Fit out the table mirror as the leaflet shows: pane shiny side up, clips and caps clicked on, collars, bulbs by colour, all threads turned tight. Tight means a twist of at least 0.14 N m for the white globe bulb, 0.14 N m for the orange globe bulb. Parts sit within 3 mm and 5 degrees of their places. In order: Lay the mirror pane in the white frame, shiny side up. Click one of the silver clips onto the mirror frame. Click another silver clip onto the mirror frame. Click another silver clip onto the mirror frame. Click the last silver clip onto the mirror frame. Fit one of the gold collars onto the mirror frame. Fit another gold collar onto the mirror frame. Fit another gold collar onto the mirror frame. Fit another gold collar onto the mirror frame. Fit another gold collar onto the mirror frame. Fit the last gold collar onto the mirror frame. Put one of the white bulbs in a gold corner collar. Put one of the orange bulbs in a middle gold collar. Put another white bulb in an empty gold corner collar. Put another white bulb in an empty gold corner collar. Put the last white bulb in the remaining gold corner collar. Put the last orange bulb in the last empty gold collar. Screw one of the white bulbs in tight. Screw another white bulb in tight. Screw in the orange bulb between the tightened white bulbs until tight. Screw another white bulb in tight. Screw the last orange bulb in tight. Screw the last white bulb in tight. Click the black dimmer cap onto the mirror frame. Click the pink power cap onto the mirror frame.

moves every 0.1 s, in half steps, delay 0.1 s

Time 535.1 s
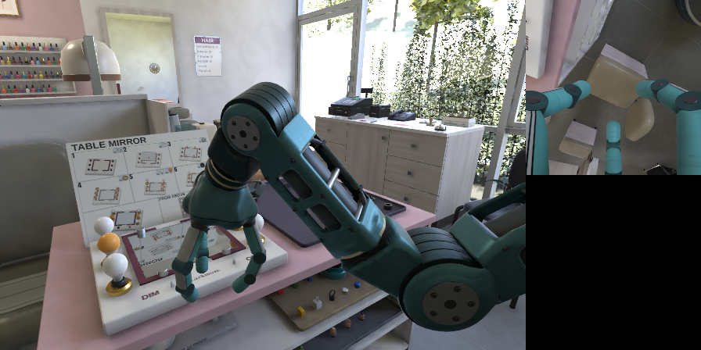C517 R482566341483598490550500414060t500461652i533519652m467519652e548554324

R496502502 B500500497
R496502502 B506500489
B511499479
B516499469
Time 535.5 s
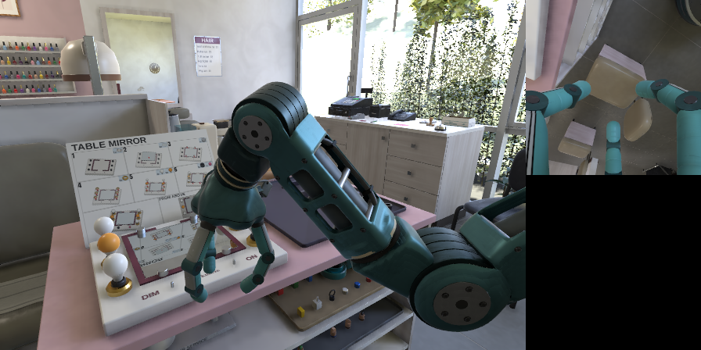C517 R483567344483598491549500413060t500461652i533519652m467519652e549554327

R500500502 B521499461
B525499454
R498502502500502500500 B529498445
R498502504 B532498436
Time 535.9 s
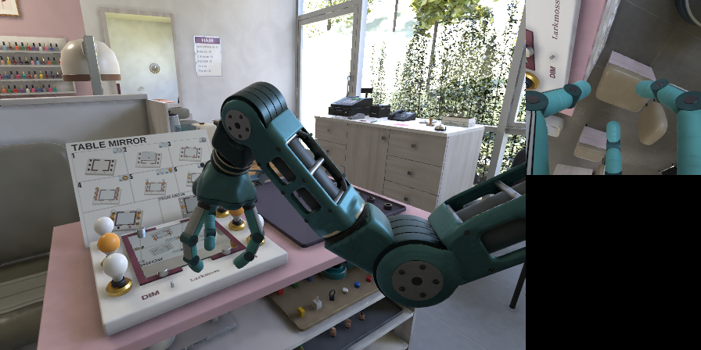C517 R479567360482598492539500408060t500461652i533519652m467519652e543554335

B535498430
B537497425
B539497420
R501500502 B541497417
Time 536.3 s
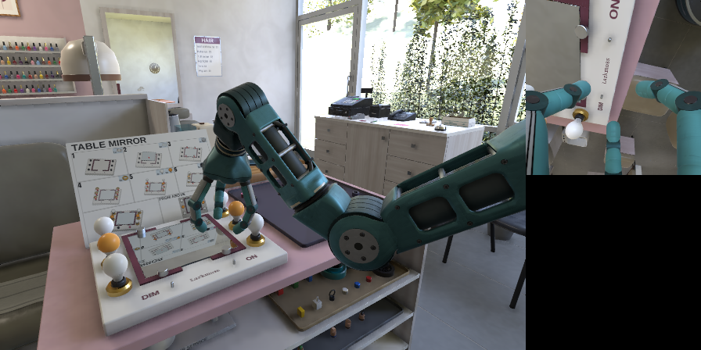C517 R477567392481598496520500402060t500461652i533519652m467519652e535554354

B542497417
B542496414
B541496414
B541496417
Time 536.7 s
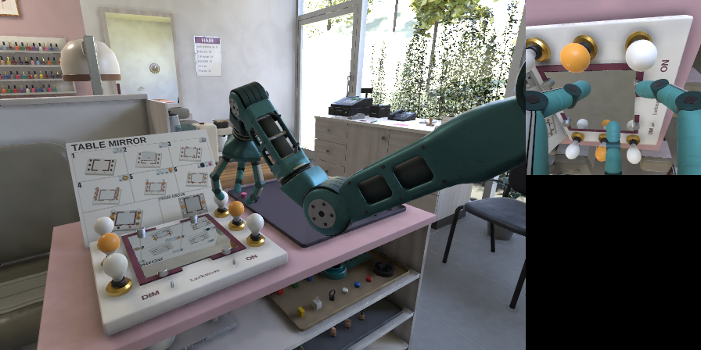C517 R483567430481598501495500400060t500461652i533519652m467519652e531554379

B539497422
B538497424
B535497429
B532497435
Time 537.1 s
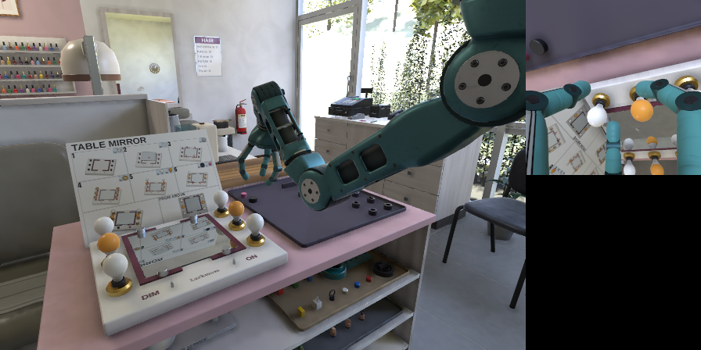C517 R500567467482598506470500405060t500461652i533519652m467519652e533554409

B528498443
B524498451
R500498497 B520498460
R498498496 B516499468
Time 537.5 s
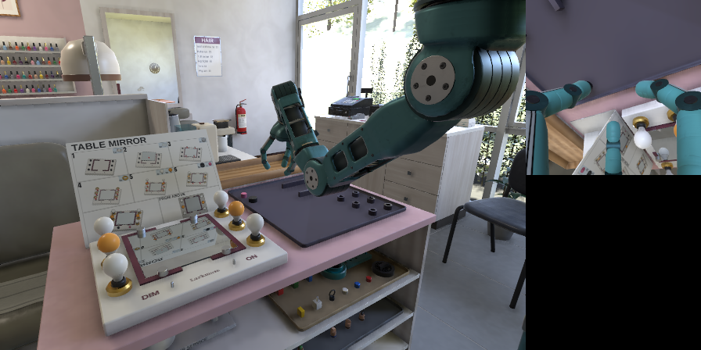C517 R514567487483598508456500410060t500461652i533519652m467519652e537554421

B511499478
B506499488
R498498496
hold
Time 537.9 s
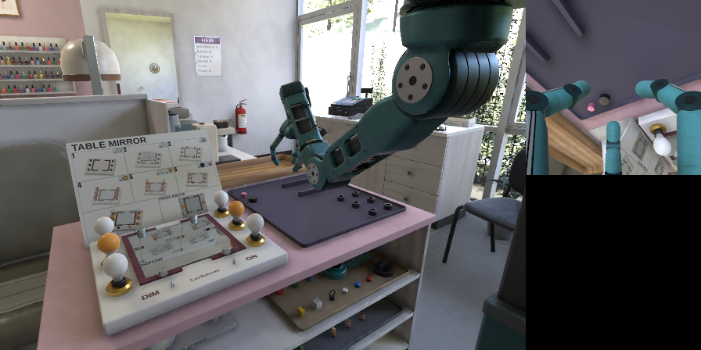C517 R520567495483598509450500413060t500461652i533519652m467519652e539554428

hold
hold
hold
hold
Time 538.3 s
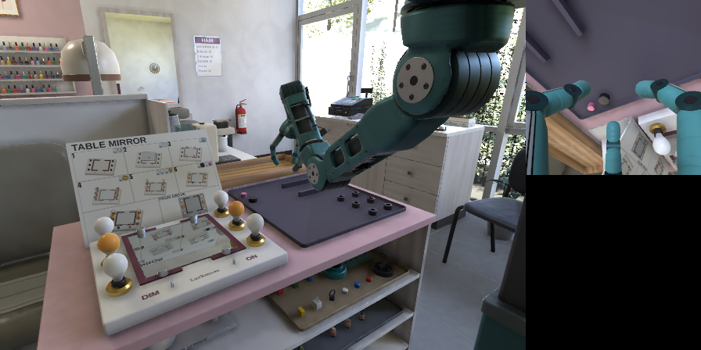C517 R520567494483598510450500413060t500461652i533519652m467519652e539554428

hold
hold
R500500500
hold
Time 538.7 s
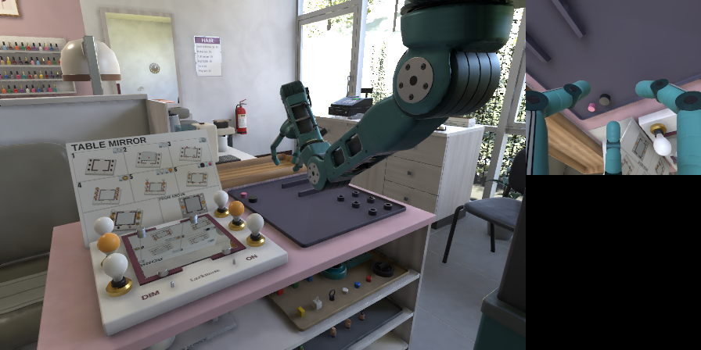C517 R520567494483598510450500413060t500461652i533519652m467519652e539554428

R497502501500498500500 B500500500
R482510506499488497500
R463522510497476493500
R442534518496464491500
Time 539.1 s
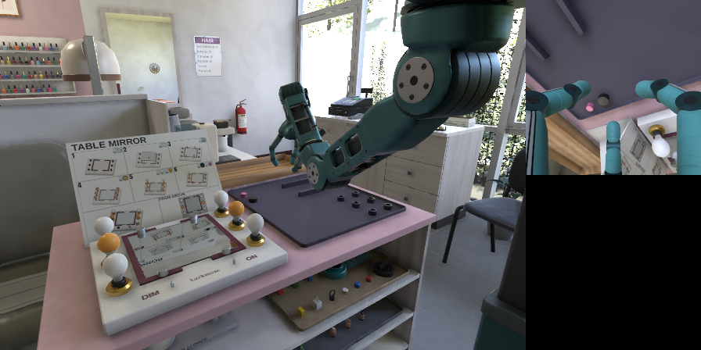C517 R517569495485599507457500410060t500461652i533519652m467519652e538553428

R430544523497454489500
R423548526498450487500
R421548527498448487500
R420548524500450488500
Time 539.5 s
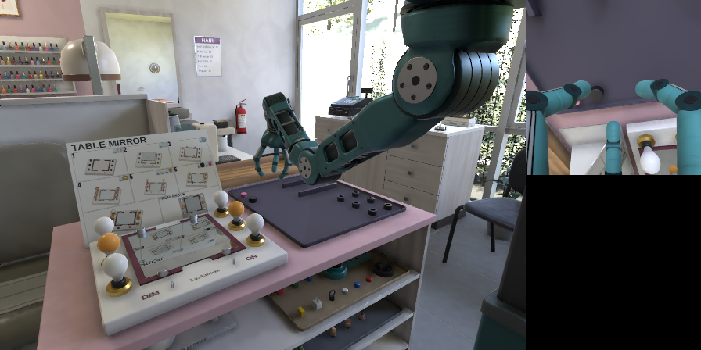C517 R502578500493600500490500401060t500461652i533519652m467519652e532548429

R423546523502450489500
R437538518503460490500
R456526515502470492500
R476514509502484497500
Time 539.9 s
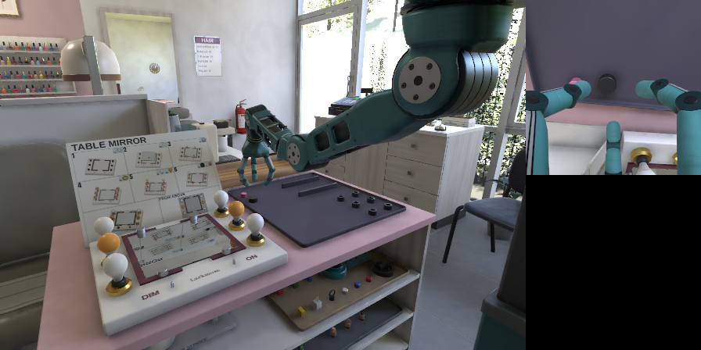C517 R490586504500600499516499401060t500461652i533519652m467519652e527542431

hold
hold
hold
R500518500t500505500i496498500m504498500
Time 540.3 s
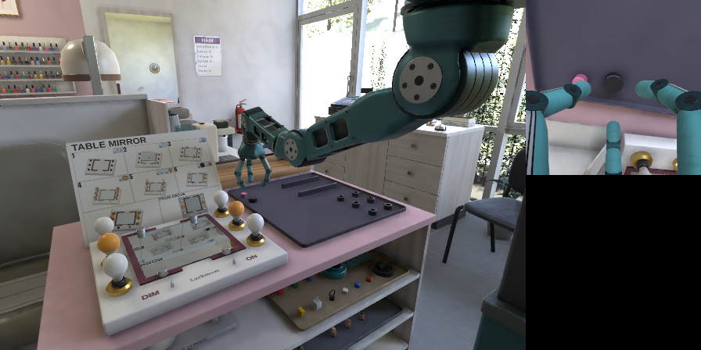C517 R488587504500600500521500402060t500461652i533519652m467519652e525539431

R500536500
R500548500
R500544500t500505500i496498500m504498500
R500538500
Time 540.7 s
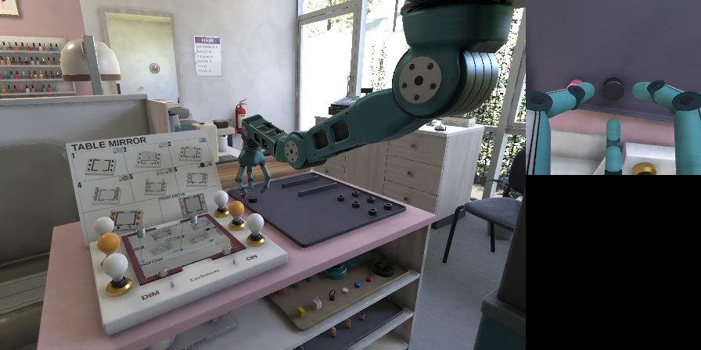C517 R488595504500600500521500402050t500467652i529517652m471517652e526541431

R500530500t500504500i497498500m503498500
R500524500t500504500i497498500m503498500
R500518500t500504500i497498500m503498500
R500510500t500504500i497498500m503498500
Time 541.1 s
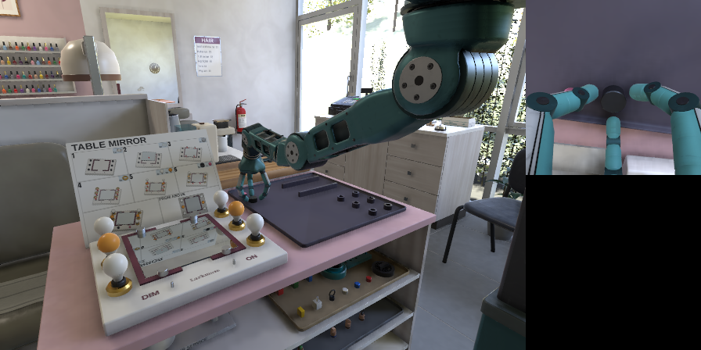C517 R488600504500600500521500402041t500472652i525515652m475515652e526541431

Rt500504500i497498500m503498500
Rt500504500i497498500m503498500
Rt500504500i497498500m503498500
Rt500504500i497498500m503498500
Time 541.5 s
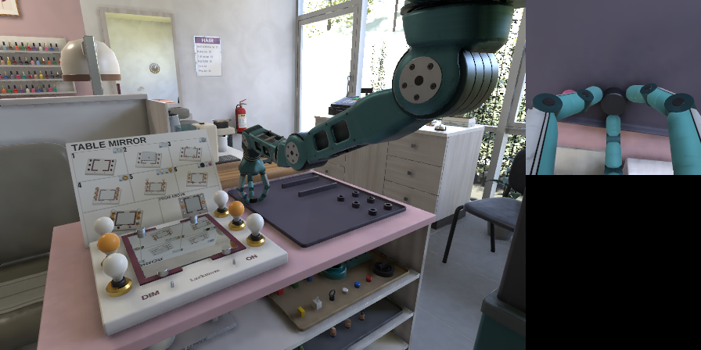C517 R488601504500600500521500402034t500477652i522513652m478513652e526541431

Rt500504500i497498500m503498500
Rt500502500i497498500m504498500
Rt500503499i497498499m503498499
Rt500508496i490495495m510495495
Rt500512494i485491492m515491492
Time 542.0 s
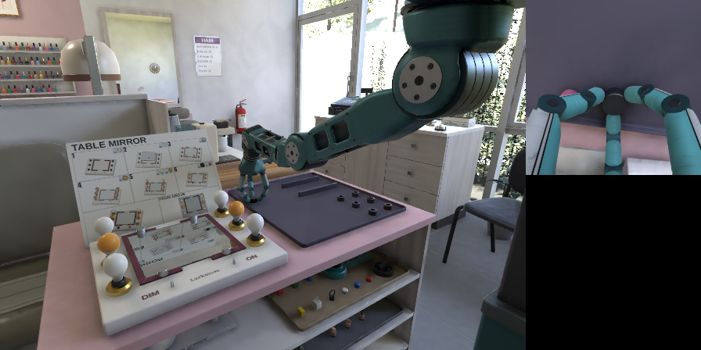C517 R488601504500600500521500402029t500479653i520512652m480512653e526541430

R500496500t500512494i484491492m515491492
R500472500
R500442500
R498416496
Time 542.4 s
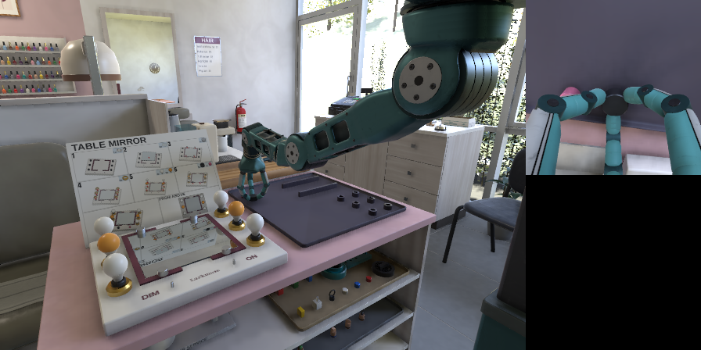C517 R488595504500600500521500402026t500481651i519511652m481511652e526541430

R497406486500498500500
R488418455500490500500
R479440424498484499500
R473462399498480499500
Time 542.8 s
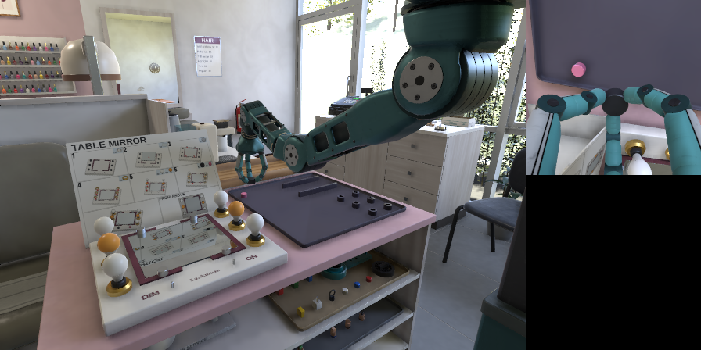C517 R486579496500600501526501404026t500481651i519511652m481511652e524545427

R468470391498478499500
R469478390498478499500
R469480390498478499500
R467484389498478499500
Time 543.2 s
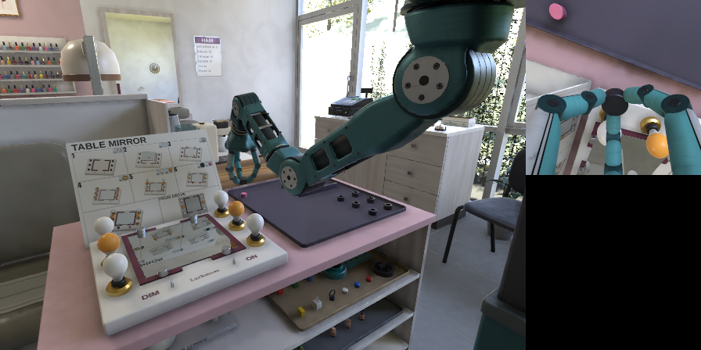C517 R480573474500600501541501409026t500481651i519511652m481511652e522555417

R467484389498478499500
R467486389497476498500
R467490389496476500500
R468492387497478501500
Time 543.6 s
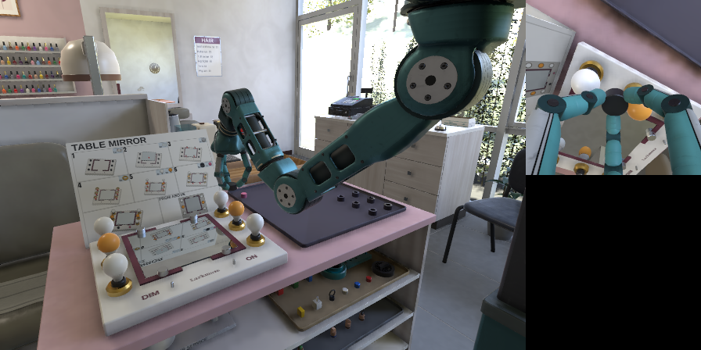C517 R473570451500600501555501417026t500481651i519511652m481511652e518560406

R468494387498478499500
R468496387498478499500
R467498389498478499500
R467500389498478499500
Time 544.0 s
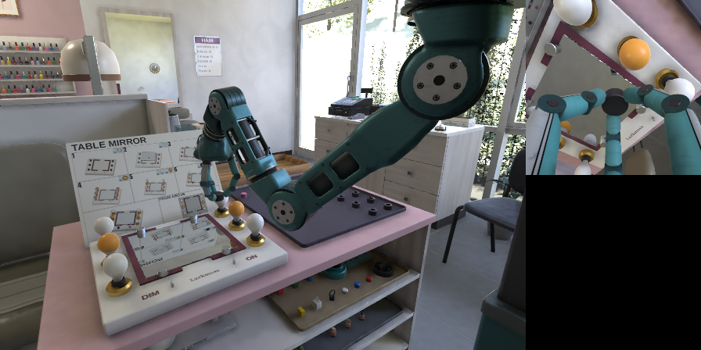C517 R467569429500600501567501426026t500481651i519511652m481511652e514564395

R467502389498478499500
R467504389498478499500
R467508389500478500500
R469510390499478502500
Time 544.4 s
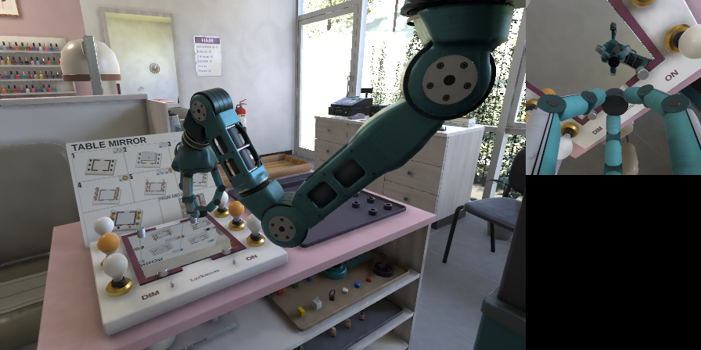C517 R460570406500600501578500438026t500481651i519511652m481511652e511566382

R469512390497478501500
R471514391498478499500
R471518398500478500500
R479530431500486500500
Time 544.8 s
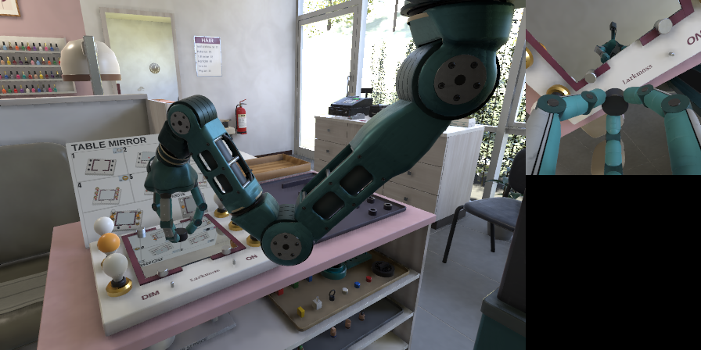C517 R454573383500600501587500451026t500481651i519511652m481511652e510567371

R490538466497494501500
R498528492497498501500
R500512500
Rt500510496i485492492m516492492
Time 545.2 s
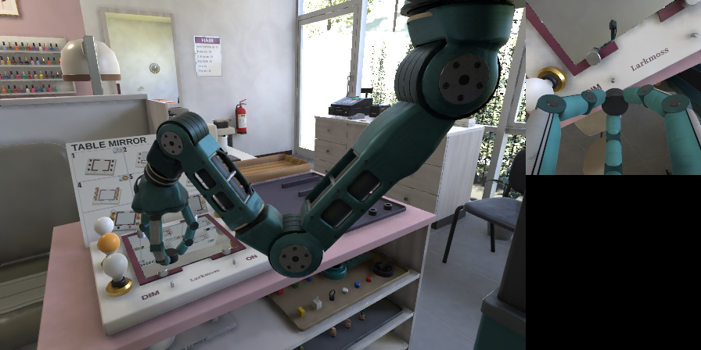C517 R453578379500600500588500453026t500481651i519511652m481511652e513569368

hold
hold
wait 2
R499498502i485493493m516492492
hold
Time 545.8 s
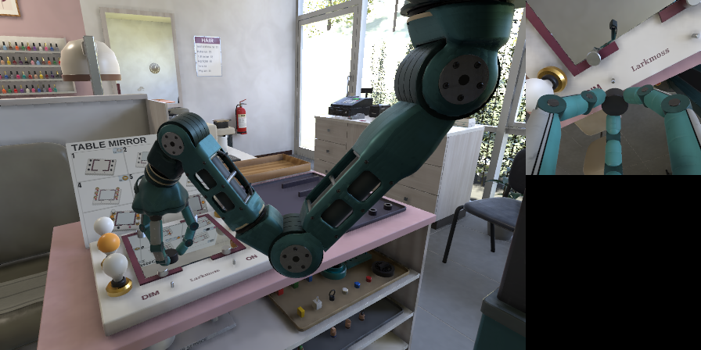C517 R453579379500600500588500453026t500481652i519511651m481511652e513569368

R500498500
hold
hold
R500516500
R500532500
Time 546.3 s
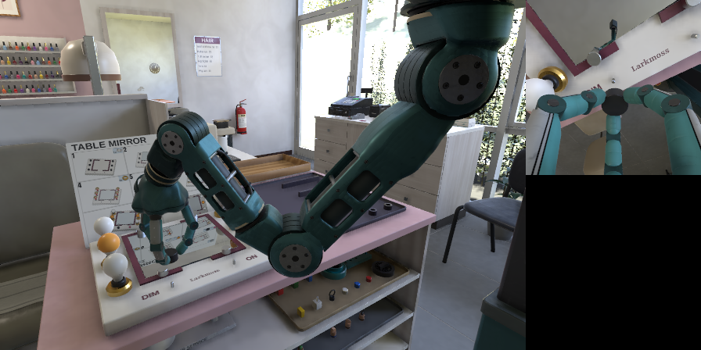C517 R452578379500600500588500453026t500481652i519511651m481511652e513569368

R497542501
R497540501
R500536500
R502532501
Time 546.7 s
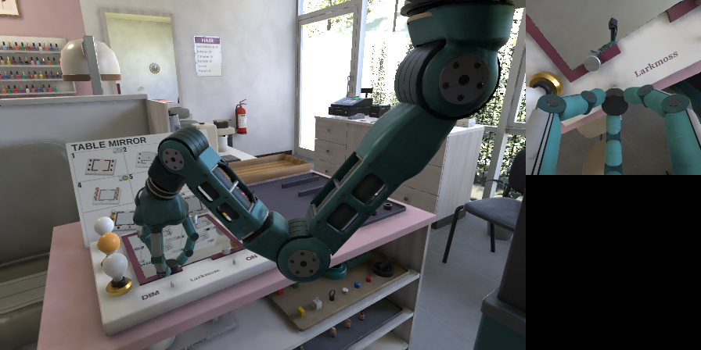C517 R452586379500600500588500453026t500481652i519511651m481511652e517573368

R500526500
R500524500
R500518500
R500514500
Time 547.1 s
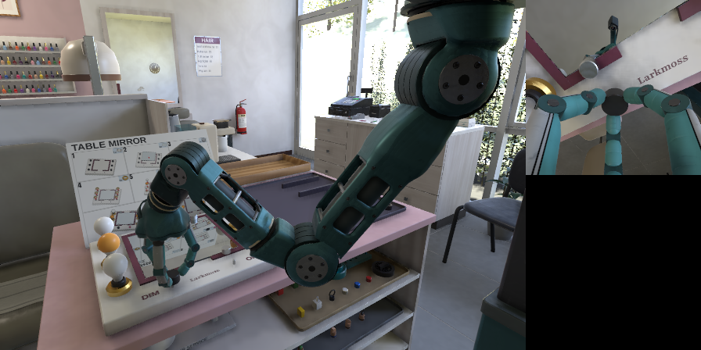C517 R452591379500600500588500453026t500481652i519511651m481511652e520574368

R500510500
hold
hold
hold
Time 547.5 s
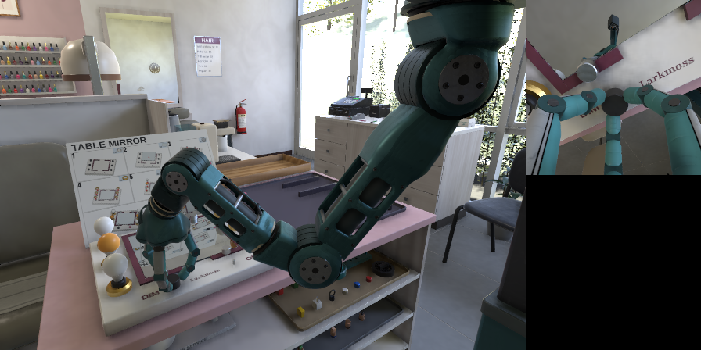C517 R452593379500600500588500453026t500481652i519511651m481511652e521575368

R500504500
R500510500
R502514501
R502514501
R500516500i485493493m516492492
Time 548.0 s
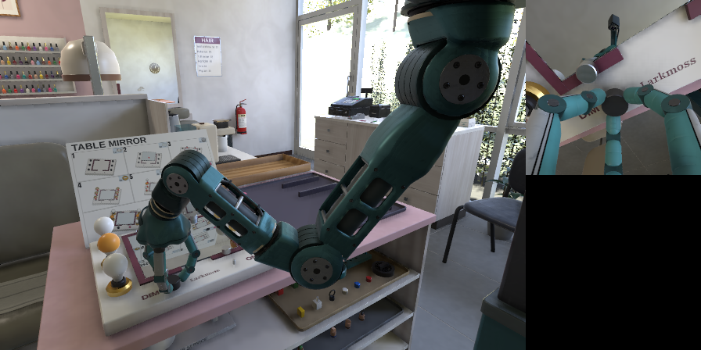C517 R452594379499600500588501453026t500481652i519511651m481511651e521575368

R500516500i485493493m515492492
Ri485493493m515492492
Ri485493494m515492493
R502506501i485493493m515492493
R502500501i485493493m515492493
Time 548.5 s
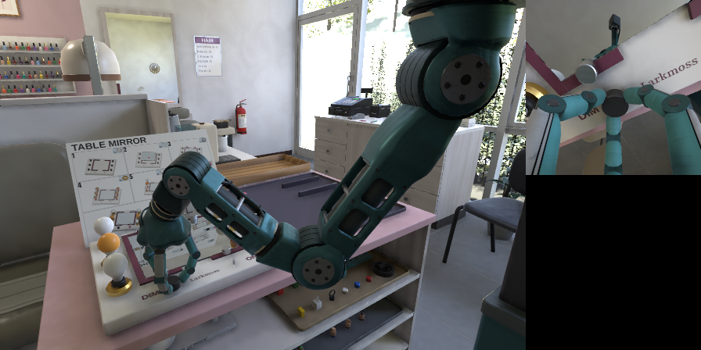C517 R452595379499600500588501453026t500481652i519511651m481511651e522575368

R500494500i485493494m516492493
R502490501i485493494m516492493
R502490501i485493493m516492492
Ri485493493m516492492
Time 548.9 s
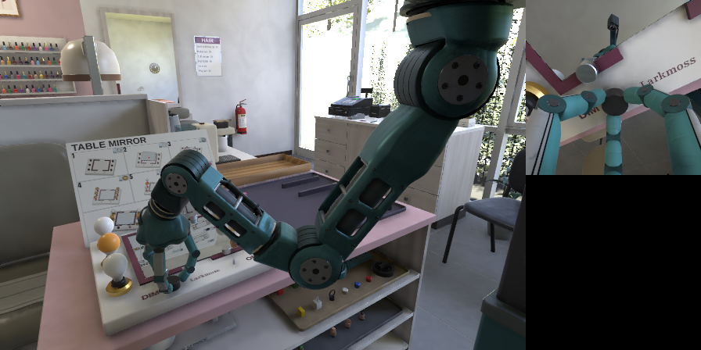C517 R452594379500600500588500453027t500480652i519511652m480511652e521575368

Rt500511495i485493493m516492492
Ri485493493m516492492
Rt500508496i489495494m512494494
Rt500503499i496498498m504498498
Rt500499500i501500500m499500500
R500494500500502500500t500499500
Rt500498500i501501500m499501500
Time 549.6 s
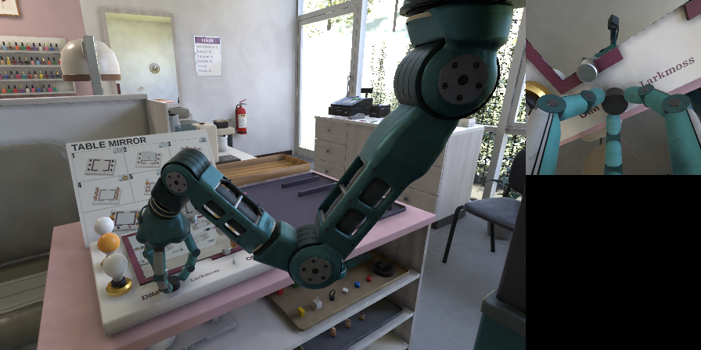C517 R452593379500600500588500453030t500479652i520512652m479512652e521575368

R502502501500502500500t500497500i502501500m499501500
Rt500493500i505503500m495503500
Rt500489500i508504500m492505500
R501498498500502500500
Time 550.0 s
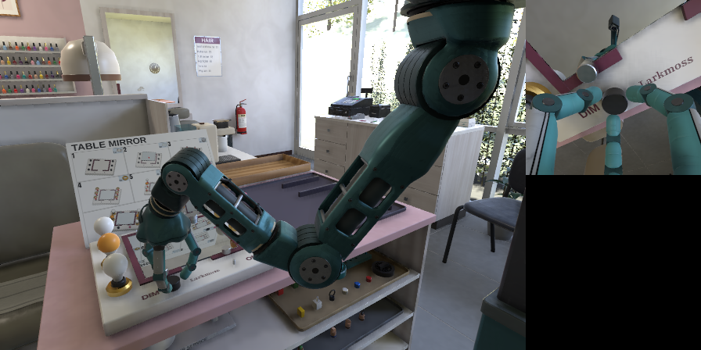C517 R452593379500600500588500452041t500472652i525514652m474515652e521575368

R500474500m497502500
R500448507
R499436537502506501500
R498442569503514502500
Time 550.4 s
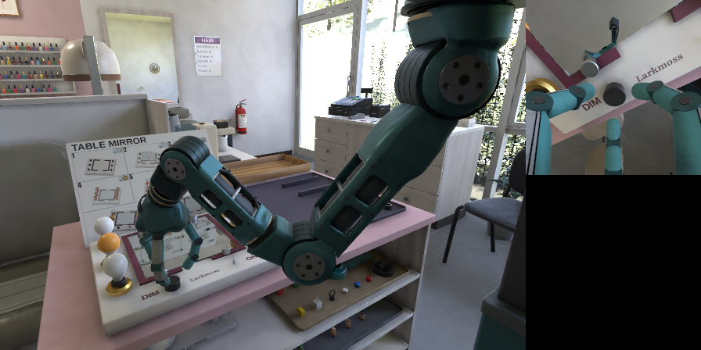C517 R452585382499600500587501450050t500467652i529517652m471517652e516572369

R498454595502518504500
R500464608502518504500
R502470611504520505500
R505474611504520505500
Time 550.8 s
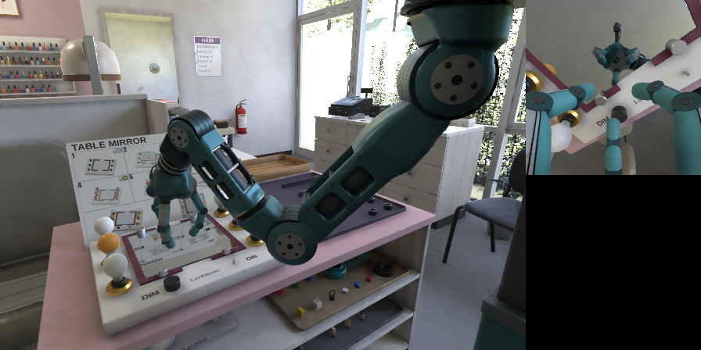C517 R452577400497600502581504441050t500467652i529517652m471517652e513568376

R508476610504520505500
R511478609504518505500
R512482611507518504500
R515484610507520504500
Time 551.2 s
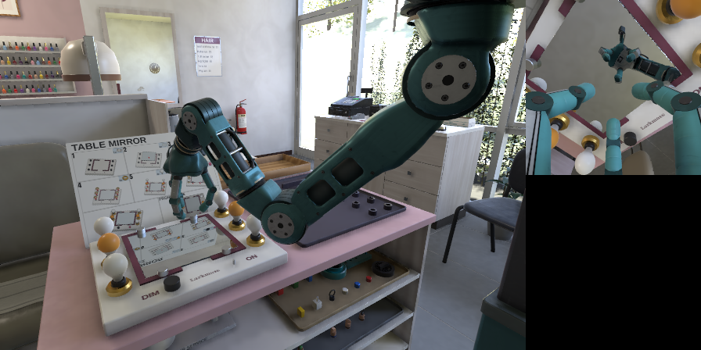C517 R454572425494600506570508429050t500467652i529517652m471517652e511564390

R517486611505520503500
R518488609504518505500
R522490610506518506500
R525490609507518504500
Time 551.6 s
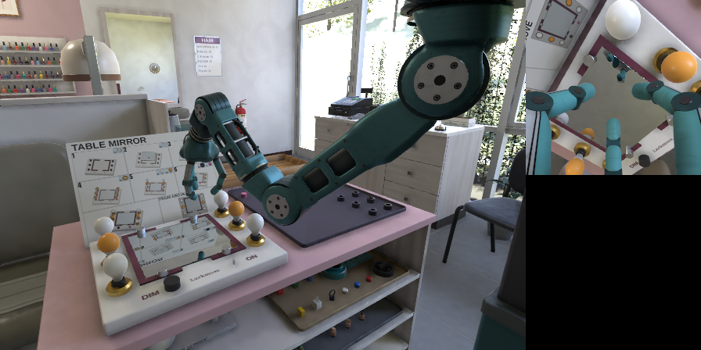C517 R457570448492599510560512421050t500467652i529517652m471517652e513559401

R528494608505518503500
R529496609505518503500
R533498607507520504500
R534498605508518502500
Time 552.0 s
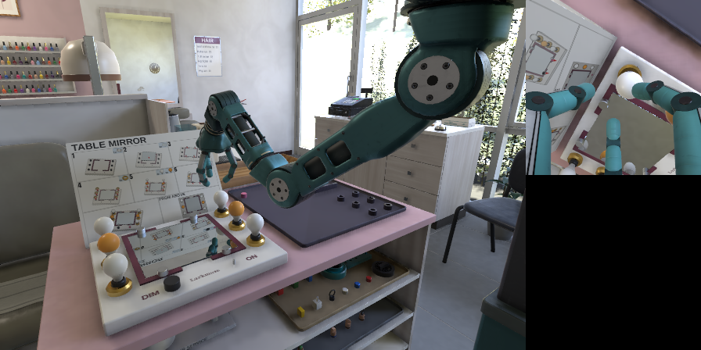C517 R463569471492599514549516414050t500467652i529517652m471517652e515554411

R537502605508518502500
R539504606505518503500
R541506605505518503500
R543508603508518502500
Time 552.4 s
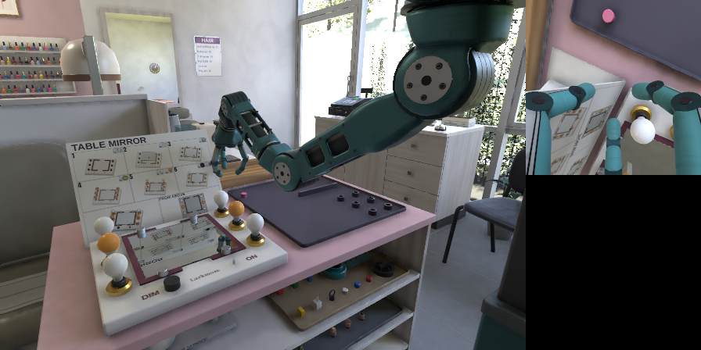C517 R471570492492598518537520409050t500467652i529517652m471517652e519548421

R546516598508518502500
R542526589508518502500
R531550561
R515572533
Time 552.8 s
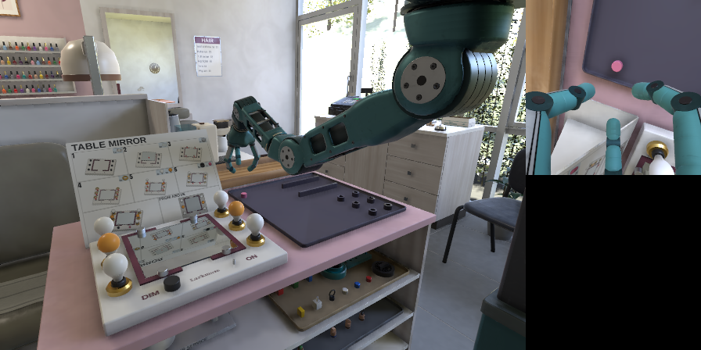C517 R480575510494597523526524406050t500467652i529517652m471517652e523542428

R504576509
R499560502
R498534499
hold
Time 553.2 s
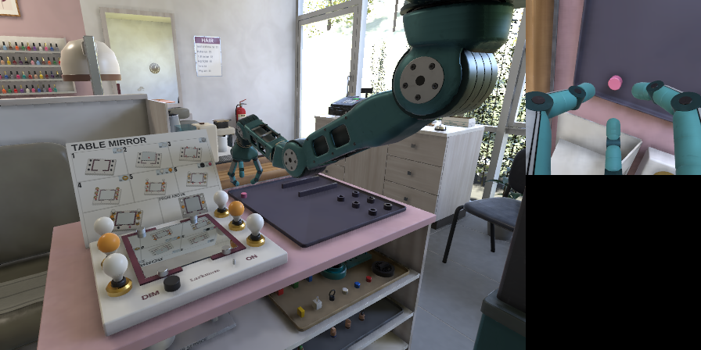C517 R480588512494597523526524407050t500467652i529517652m471517652e524545427

hold
hold
R499516502t500504500i496498500m504498500
R499534506
R498546508t500504500
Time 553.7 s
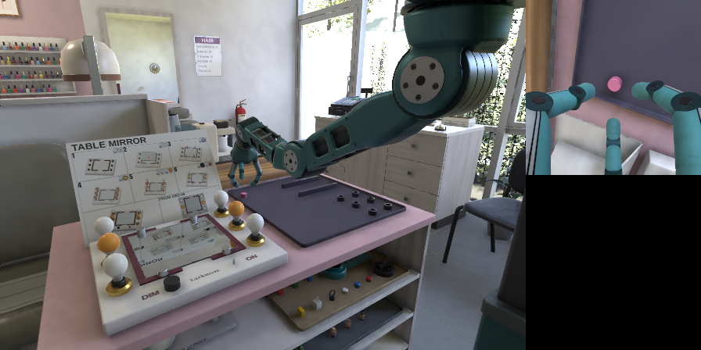C517 R480590512494597523526524407047t500469652i527516652m473516652e524545427

R497542510t500504500i496498500m504498500
R498536508t500504500i496498500m504498500
R498528508t500504500m504498500
R499522506t500504500i496498500m504498500
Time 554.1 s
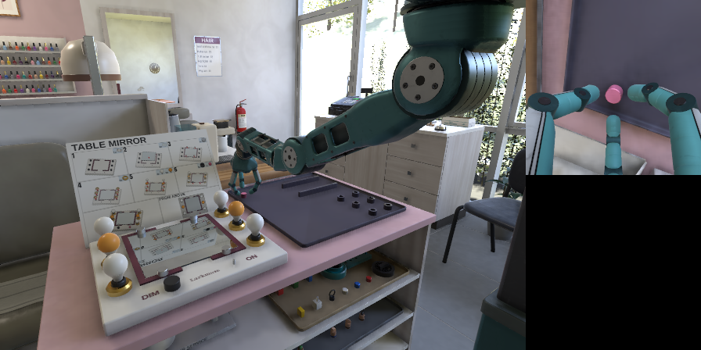C517 R480598514494597523526524407036t500474652i523513652m477513652e524542429

R500518504t500504500i496498500m504498500
Rt500504500m504498500
Rt500504500i496498500m503498500
Rt500504500i496498500m503498500
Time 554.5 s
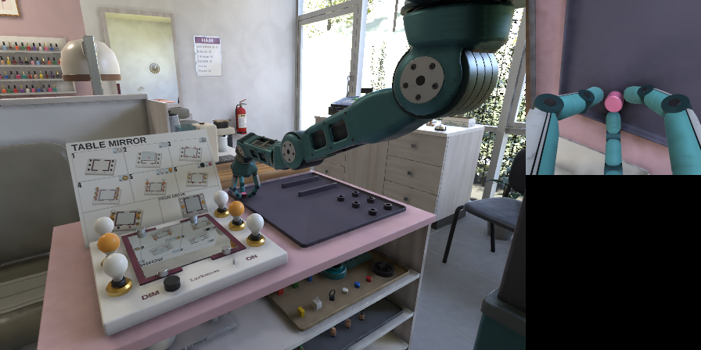C517 R479601515493597523526524407026t500479652i519511652m482510652e523540430

Rt500504500i496498500
Rt500504500i496498500m503498500
Rt500499500i496498500m503498500
Rt500503498i496498498m504498498
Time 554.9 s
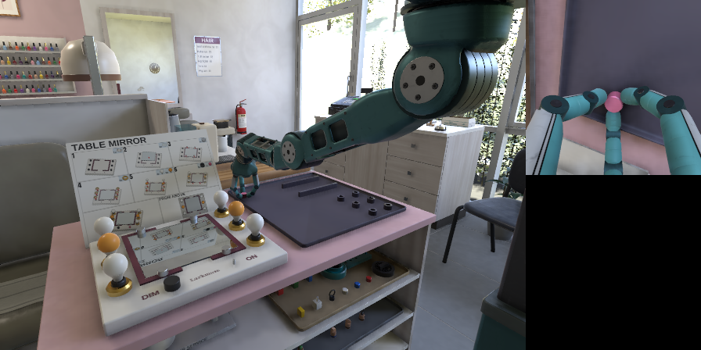C517 R479601515494597524526524407020t500482653i516509653m484509652e523541430

Rt500507496i491495495m509495495
Rt500512495i487492492m512493493
Rt500510496
hold
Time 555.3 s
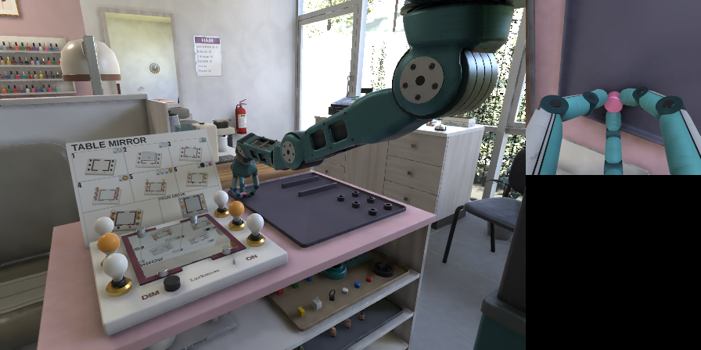C517 R479601514494597523526524407017t500483651i515509652m486508651e523541429

R506496494
R513492487
R522494476
R530496467
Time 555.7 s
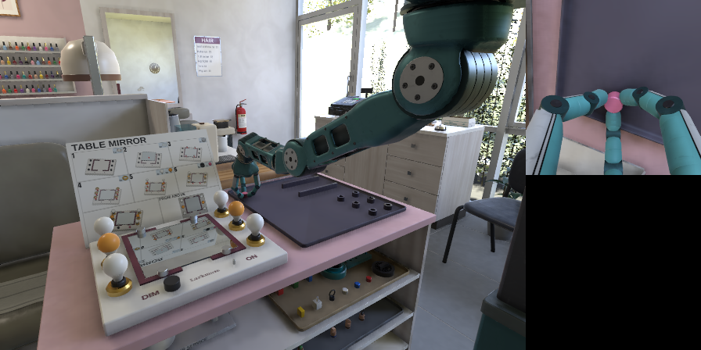C517 R482600512493597524526525407017t500483652i515509652m486508651e526547426

R534500460
R535500458
R529502464
R522504476
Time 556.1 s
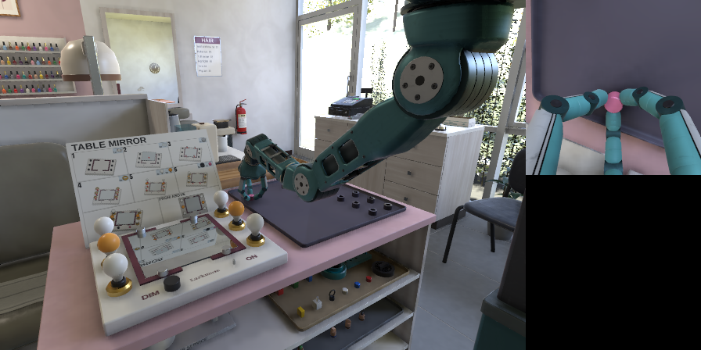C517 R488600504493597524526525407017t500483652i515509652m486508651e531560419

R515508483
R511508490
R506506494
hold
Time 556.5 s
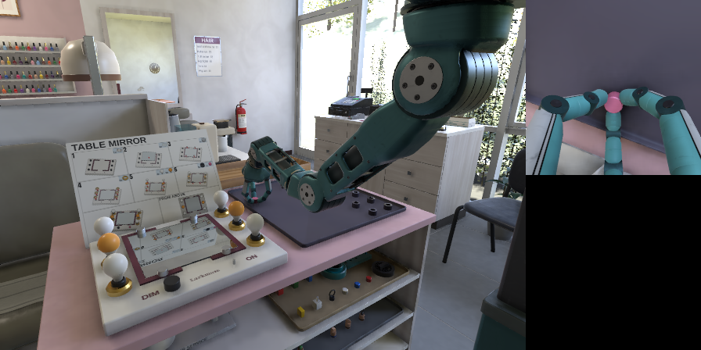C517 R491601501493597524526525407017t500483652i515509652m486508651e533563416

hold
hold
hold
hold
